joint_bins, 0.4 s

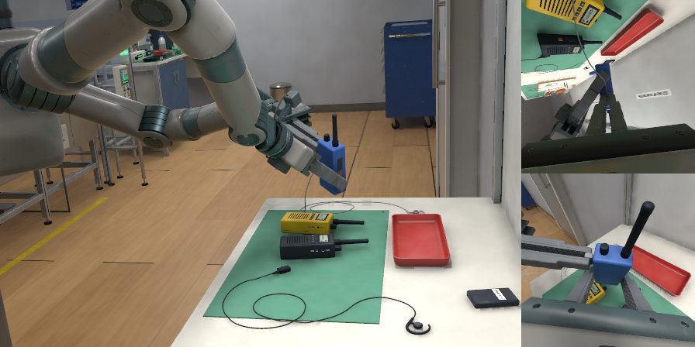R joints -22 115 -17 129 -13 -27 -43, 566 -474 962, 79 12 -60, -3 -97 -23, 55. L joints 59 -13 -64 70 -96 37 -44, 564 -440 1021, -2 -97 -25, 99 -6 15, 9. Torso joints 700. Camera -199 -1467 1336, 49 83 -27, 84 -53 -8

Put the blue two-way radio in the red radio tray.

128 128 128 128 128 128 128 89 122 127 132 125 134 124 115 0 128
